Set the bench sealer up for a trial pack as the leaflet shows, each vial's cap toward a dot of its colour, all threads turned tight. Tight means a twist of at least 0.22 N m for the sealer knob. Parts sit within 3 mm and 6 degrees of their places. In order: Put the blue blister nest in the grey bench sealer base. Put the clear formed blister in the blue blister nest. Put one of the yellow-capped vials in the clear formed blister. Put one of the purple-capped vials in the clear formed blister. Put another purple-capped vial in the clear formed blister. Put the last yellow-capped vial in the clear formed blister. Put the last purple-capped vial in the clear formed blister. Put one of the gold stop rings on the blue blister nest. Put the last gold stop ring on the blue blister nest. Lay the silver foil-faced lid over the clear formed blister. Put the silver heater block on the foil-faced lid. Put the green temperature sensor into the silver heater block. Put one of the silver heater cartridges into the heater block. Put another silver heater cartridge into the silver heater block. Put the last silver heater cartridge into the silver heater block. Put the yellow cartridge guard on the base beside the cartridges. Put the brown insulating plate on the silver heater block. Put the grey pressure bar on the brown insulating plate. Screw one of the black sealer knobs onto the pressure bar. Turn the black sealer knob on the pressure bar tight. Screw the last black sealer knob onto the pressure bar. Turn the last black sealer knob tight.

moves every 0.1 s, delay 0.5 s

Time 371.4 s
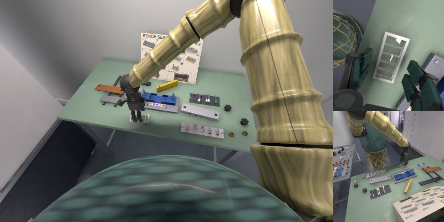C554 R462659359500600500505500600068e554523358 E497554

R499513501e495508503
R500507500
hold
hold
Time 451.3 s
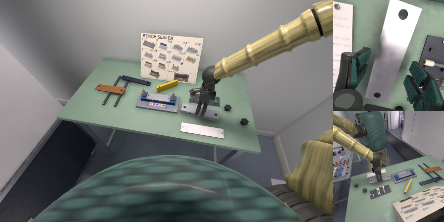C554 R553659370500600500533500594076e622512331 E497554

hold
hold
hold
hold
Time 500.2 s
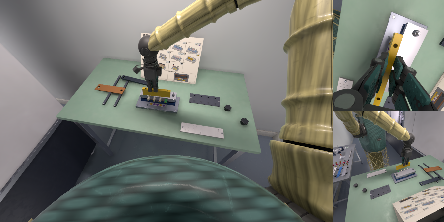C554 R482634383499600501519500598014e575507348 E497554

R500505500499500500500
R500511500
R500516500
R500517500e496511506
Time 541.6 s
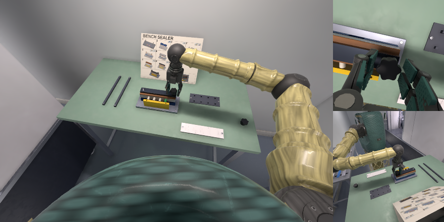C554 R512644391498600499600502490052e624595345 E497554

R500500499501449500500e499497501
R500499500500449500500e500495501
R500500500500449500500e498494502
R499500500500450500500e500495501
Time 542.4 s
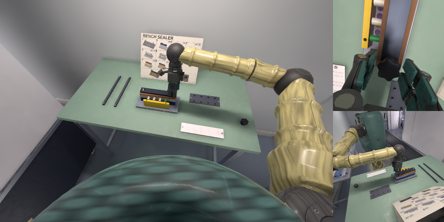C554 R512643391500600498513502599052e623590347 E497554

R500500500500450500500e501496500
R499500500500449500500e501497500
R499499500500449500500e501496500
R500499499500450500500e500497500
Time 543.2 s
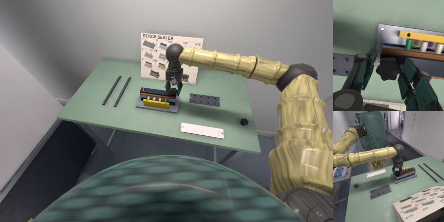C554 R512643391501600500402501518052e623586347 E497554

R499499500500491500500
hold
hold
R500500499500502500500
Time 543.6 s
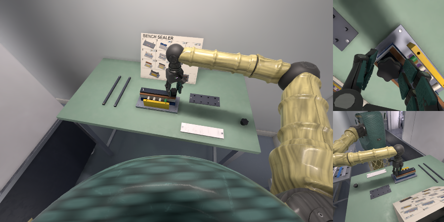C554 R513643391501600501409501459052e624584347 E497554

R500500499500519500500e500501500
R500500499500539500500e500502500
R500500499500549500500e499505500
R500500499500551500500e498507500
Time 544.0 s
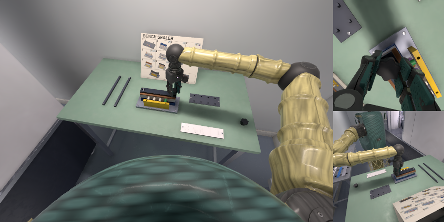C554 R512644391501600501412501452036e624585347 E497554

R500500499500550500500
R500500499500550500500e499504500
R500500499500550500500e498508500
R500500499500551500500
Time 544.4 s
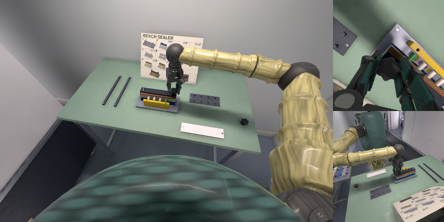C554 R512643391501600501400501498036e624585347 E497554

R500500499500550500500e499504500
R499500499500550500500e500507499
R499500499500550500500e500507499
R500500499500551500500e500505499
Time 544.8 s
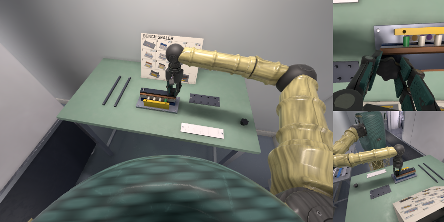C554 R513643391501600500426501567036e623588347 E497554

R500500499500551500500e502506498
R499500499500550500500e500506499
R499500499500550500500e501504499
R499500499500550500500e502506498
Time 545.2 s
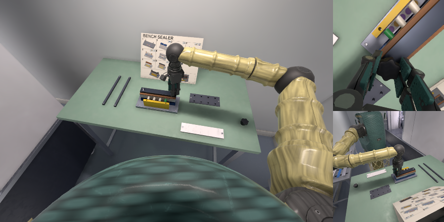C554 R512644391501600499492501600036e623590347 E497554

R499500499500550500500e501508498
R499500499500551500500
R499500499500551500500e502506498
R499500500500550501500
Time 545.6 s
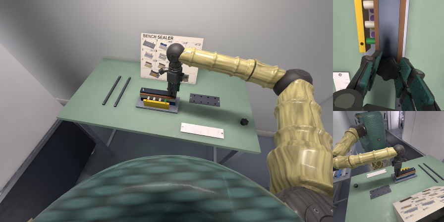C554 R512643391500600499563501578036e623592346 E497554

R499500500500550501500e501507498
R499500500500550500500e501508498
R499500500500550500500e501508498
R499500500500551501500e500508498
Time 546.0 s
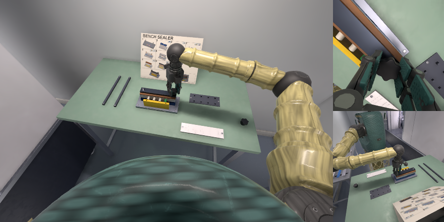C554 R512644391499600499599501513036e624594346 E497554

R499500500500551501500e501507498
R499500500500550500500e499507499
R499500500500550500500e499508499
R500500500500543500500
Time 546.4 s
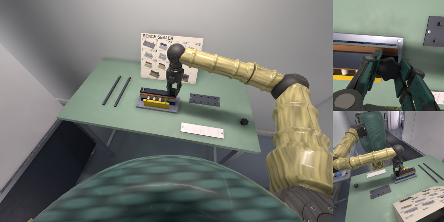C554 R512644391499600500581501442036e624597345 E497554

R500500500500523500500
R500500500500507500500
hold
hold
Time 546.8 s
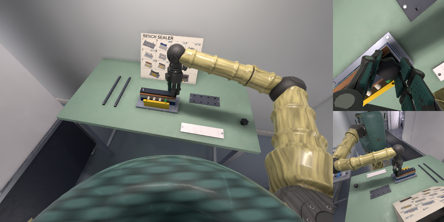C554 R512644391499600501519501402036e623600345 E497554

R499500500500500500516
hold
hold
hold
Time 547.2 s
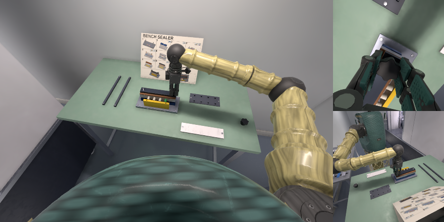C554 R512644391499600501498501400036e623600345 E497554

R500500499500492500500e500503499
R500500499500472500500e502500499
R500500500500456500500e502495500
R500499500500450500500e503493500
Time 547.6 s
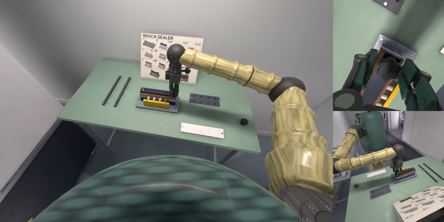C554 R512644391499600501498501400052e623600345 E497554

R499499500500449500500e501493501
R499499500500449500500e501494501
R500500500500450500500
R500500500500450500500e501493501
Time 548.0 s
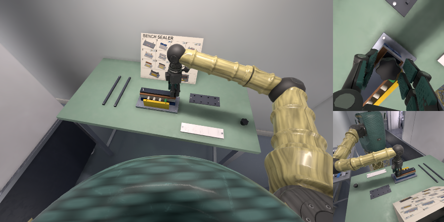C554 R512644391499600501534501406052e623600345 E497554

R500499500500449500500e500496501
R500500500500449500500e500495501
R500500500500450500500e501493501
R500500500500450500500e501493501
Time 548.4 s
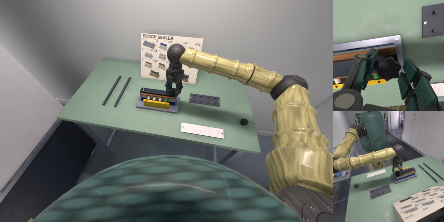C554 R512644391499600500590501456052e624596345 E497554

R499500499500449500500e500496501
R499499500500449500500e500496501
R500499500500450500500e500495501
R500499500500450500500e500495501
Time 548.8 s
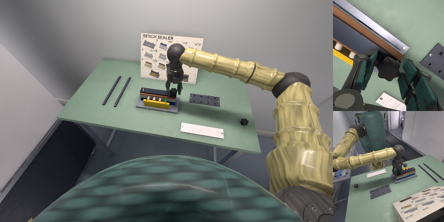C554 R512644391499600499595501530052e624594346 E497554

R499500499500449500500
R499500500500449500500e500495501
R500499500501449500500
R500500500500449500500e499496501
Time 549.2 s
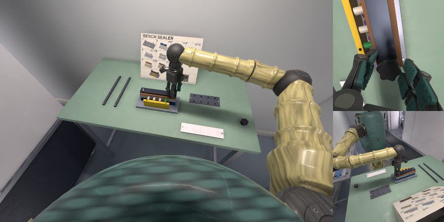C554 R512644391500600498548502588052e623592346 E497554

R500499500500450500500e499496501
R500501500500450500500e501497500
R500500500500449500500e501496500
R500499499500449500500e501495500
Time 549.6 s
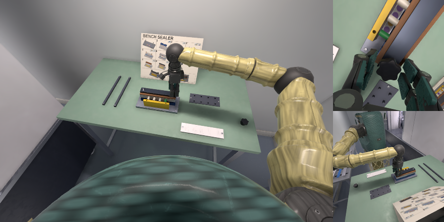C554 R512644391501600499474501596052e623589347 E497554

R499499500500450500500e501496500
R499500500500450500500
R500500500500454500500e503495499
R500499500500460500500
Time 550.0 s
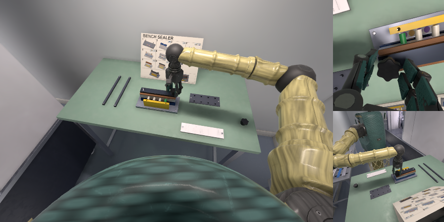C554 R513644391502600500414502551052e623587347 E497554

R500500500500471500500e502500499
R499500500500482500480
R499500499500492500500
hold
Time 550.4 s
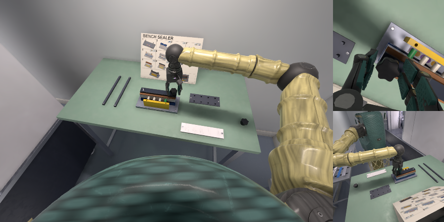C554 R513644391501600501402502480052e624585347 E497554

hold
R500500499500504500500
R500500499500521500500e499504500
R500500499500540500500
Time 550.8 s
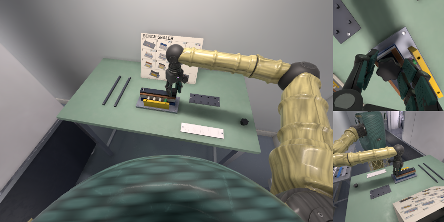C554 R512644391501600501412502452036e624584347 E497554

R500500499500549500500e499505500
R500500499500551500500e499506500
R500500499500551500500e499505500
R500500499500551500500e499504500
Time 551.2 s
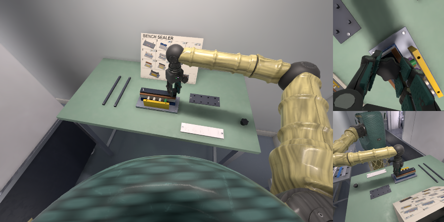C554 R512644391501600501407502464036e624585347 E497554

R500500499500551500500e498506500
R500500499500551500500e500507499
R500500499500551500500e501504499
R500500499500551500500e501504499
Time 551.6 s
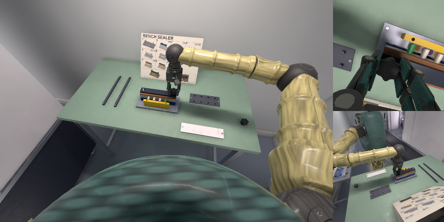C554 R512644391502600500407502536036e623586347 E497554

R499500499500551500500e500507499
R499500499500551500500e500507499
R499500499500550500500e500506499
R499500499500550500500e500505499
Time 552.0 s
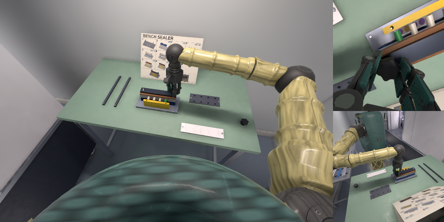C554 R512644391501600499457501590036e623589347 E497554

R499500499500551500500e500505499
R499500499500551500500e502506498
R499500499500550500500e502506498
R499500499500550500500e502505498
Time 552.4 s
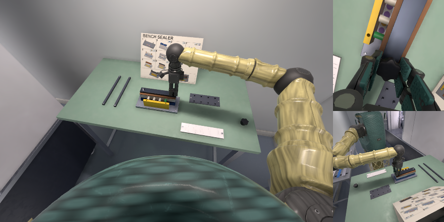C554 R512644391500600498531501595036e623591347 E497554

R499500499500551500500e502505498
R499500500500551500500e501507498
R499500500500550500500e501508498
R499500500500550500500e500506499
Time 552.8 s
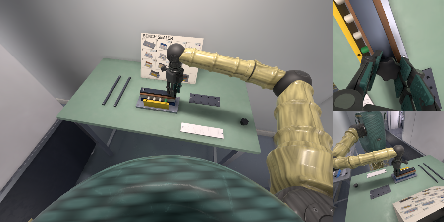C554 R512644391499600499588501548036e624593346 E497554

R499500500500550500500e500506499
R499500500500551500500e501508498
R499500500500551500500e499507499
R499500500500550500500e499507499
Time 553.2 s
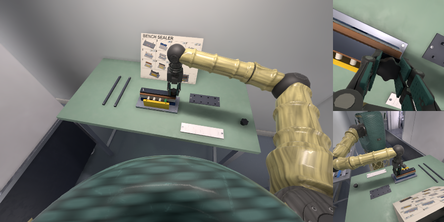C554 R512644391499600500596501474036e624596345 E497554

R499500500500550500500e499508499
R500500500500541500500
R500500500500521500500
hold
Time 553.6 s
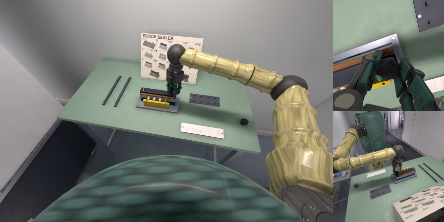C554 R512644391499600501552501414036e623599345 E497554

hold
R499499500500500500516
hold
hold
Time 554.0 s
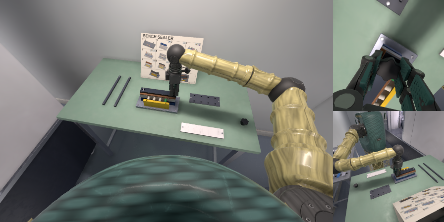C554 R512644391499600501499501400036e623600345 E497554

R500500499
R500500499500498500500
R500500500500481500500e501501499
R500500500500461500500e501498500
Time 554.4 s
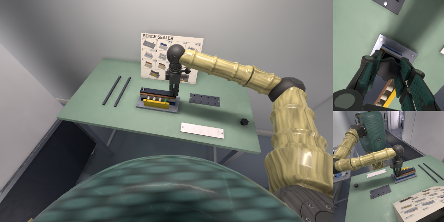C554 R512644391499600501498501400048e623600345 E497554

R499500500500451500500e503494500
R499500500500449500500e501493501
R500499500500450500500e501493501
R500500500500450500500e501494501
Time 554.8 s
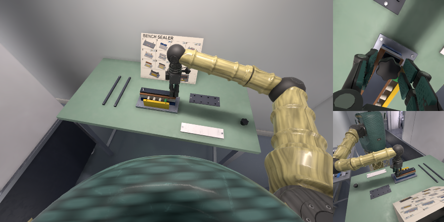C554 R512644391499600501510501400052e623600345 E497554

R500500500500449500500e501493501
R500499499500449500500e501492501
R500499499500450500500e500494501
R500500500500450500500e500495501
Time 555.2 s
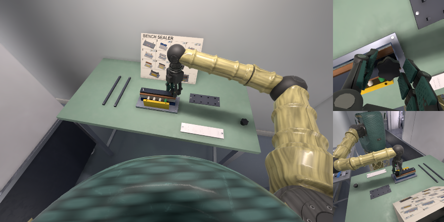C554 R512644391499600500575501433052e624598345 E497554

R499500500500449500500e498496502
R499500500500449500500
R500500500500449500500e500495501
R500499500500449500500
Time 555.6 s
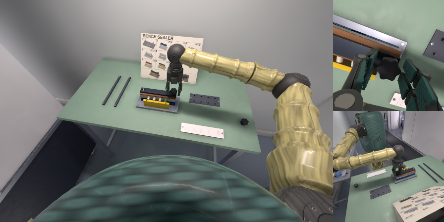C554 R512644391499600499600501504052e624595346 E497554

R500499500500450500500e500495501
R500499500501450500500e499496501
R499501499500449500500e500495501
R499500500500449500500e500495501
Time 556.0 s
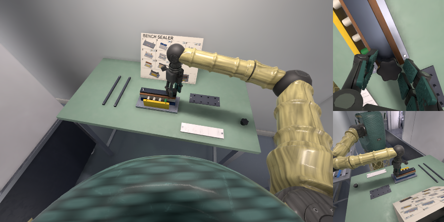C554 R512644391500600498569502572052e624592346 E497554

R500499500500450500500e499497501
R500499500500450500500
R500500500500449500500e500493501
R500500500500449500500e501496500
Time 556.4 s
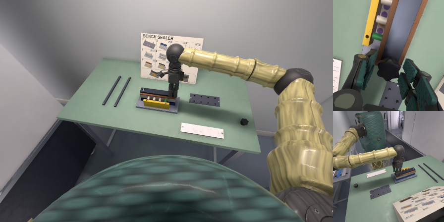C554 R512644391501600498500502600052e623590347 E497554

R499500500500450500500e501497500
R499499500501450500500e501495500
R500499500500449500500e503496499
R500499500500452500500
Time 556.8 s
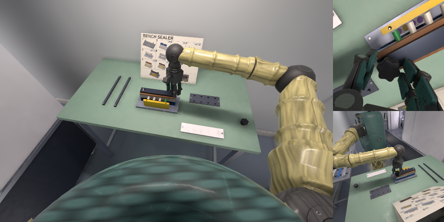C554 R512644391502600499431502572052e623587347 E497554

R500500499500457500500e502498499
R500500499500467500500
R500500500500478500480
R499500500500488500500
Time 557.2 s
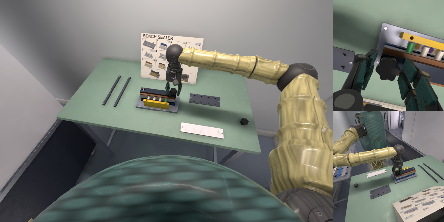C554 R512644391502600501400502505052e624586347 E497554

R499500500
hold
hold
R500500500500513500500e499504500
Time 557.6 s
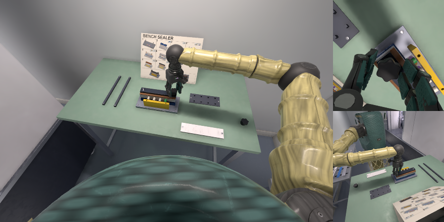C554 R512644391501600501411501455047e624584347 E497554

R500500500500534500500e499506500
R500500500500547500500e499506500
R500500500500550500500e499505500
R500500500500550500500e499504500
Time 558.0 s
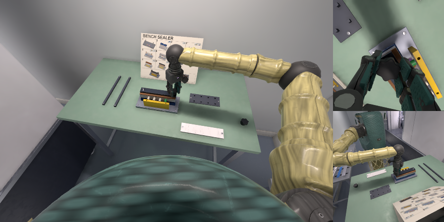C554 R512644391501600501412502452036e624584347 E497554

R500500500500550500500e499505500
R500500499500550500500e499505500
R500500499500550500500e501505499
R500500499500550500500e501504499
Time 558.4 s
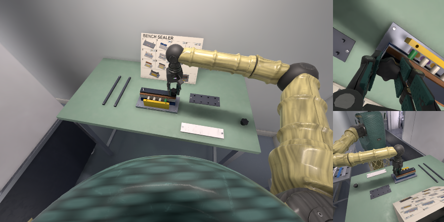C554 R512644391502600501401502511036e623586347 E497554

R500500499500551500500e500506499
R500500499500551500500
R500500499500550500500e500506499
R500500499500550500500e502507498
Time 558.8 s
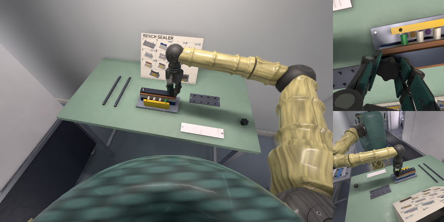C554 R512644391502600499435502576036e623588347 E497554

R500500499500550500500e502506498
R500500499500550500500e500505499
R500500499500551500500e502505498
R499500499500551500500e501508498
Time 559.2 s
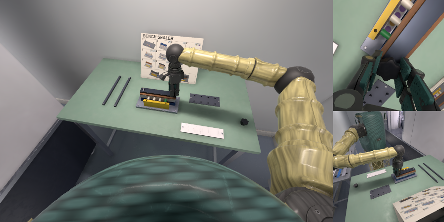C554 R512644391501600498505501600036e623590347 E497554

R499500499500550500500
R499500499500550500500e500505499
R499500499500550500500e501508498
R499500499500550500500e501508498
